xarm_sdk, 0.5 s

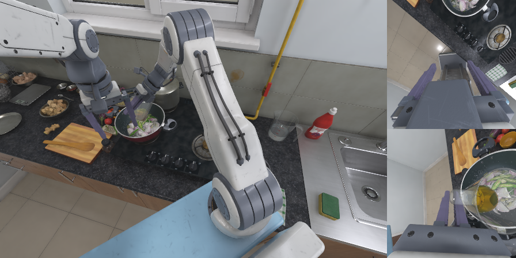R 805 -56 302, 13 73 -67, 38 -66 -65, 10. L 609 -9 425, 0 0 -100, 0 -100 0, 80. Camera 227 -38 802, 56 -32 -77, -50 -87 0
right.set_servo_cartesian([805.0, -55.8, 302.4, -135.7, -21.4, 10.4])
right.set_gripper_position(103)
left.set_servo_cartesian([609.3, -9.1, 424.8, 180.0, 0.0, 0.0])
left.set_gripper_position(850)

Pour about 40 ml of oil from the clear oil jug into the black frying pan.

right.set_servo_cartesian([823.1, -60.9, 277.2, -121.9, -16.2, 5.6])
right.set_gripper_position(0)
left.set_servo_cartesian([609.2, -9.2, 425.0, 180.0, 0.0, 0.0])
